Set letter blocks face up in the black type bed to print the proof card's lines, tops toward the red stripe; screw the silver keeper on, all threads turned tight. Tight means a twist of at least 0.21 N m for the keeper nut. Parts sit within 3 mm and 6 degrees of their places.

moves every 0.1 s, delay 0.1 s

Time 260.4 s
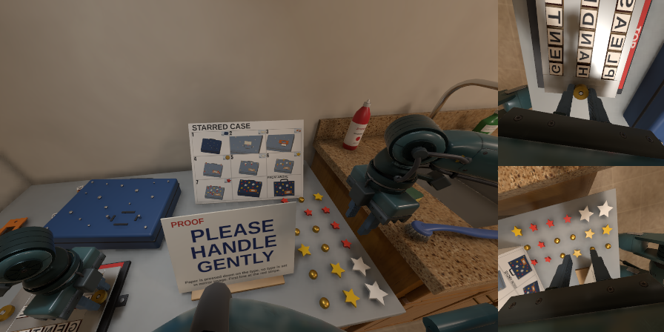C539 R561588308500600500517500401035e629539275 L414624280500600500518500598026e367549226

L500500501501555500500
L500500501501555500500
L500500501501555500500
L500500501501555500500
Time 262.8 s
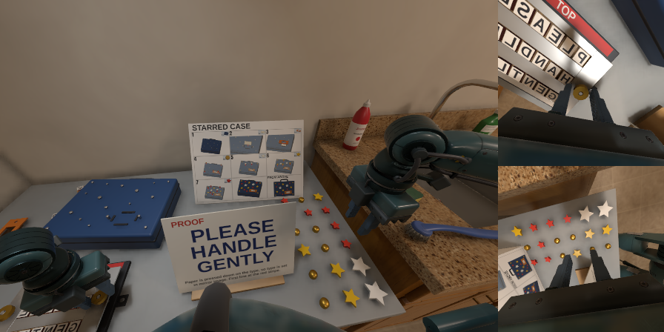C539 R561588308500600500517500401035e629540274 L414624280499600500576500565035e367549225

L500500499500442499500
L500500500499442500500
L500500500499442500500
L500500500499442500500
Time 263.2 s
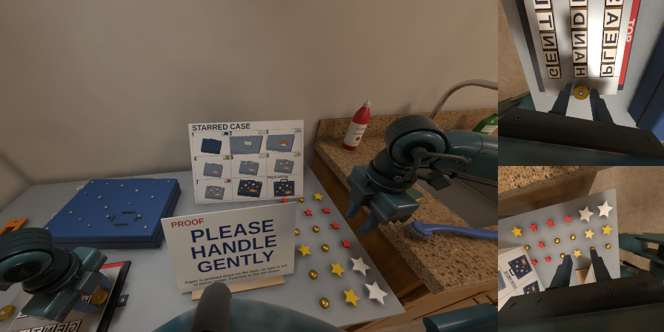C539 R561588308500600500517500401035e629540275 L414624280500600500499500600035e367549225

L500500500500442500500
L500500500500442500500
L500500500500442500500
L500500500499442500500
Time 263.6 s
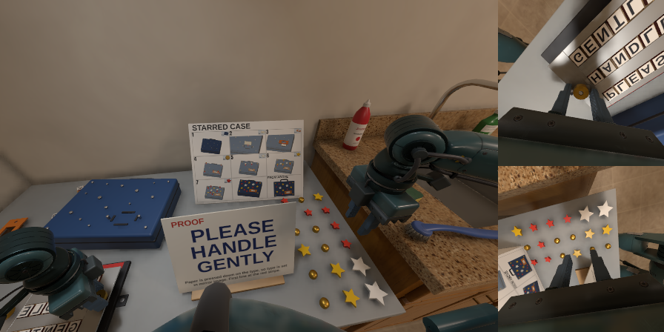C539 R561588308500600500517500401035e628540274 L414624280499600500422500563035e367550225

L500500500499443499500e500498501
L500500500500443499500
L500500500500442500500
L500500500500442500500
